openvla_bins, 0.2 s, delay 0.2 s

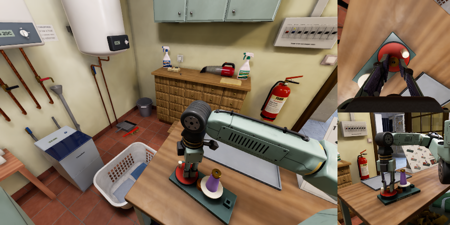R 74 212 482, 0 82 57, -6 -56 82, 25. Base. Camera 1356, 0 -82 -57

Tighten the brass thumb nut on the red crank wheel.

128 129 127 128 203 179 39 128 128 128
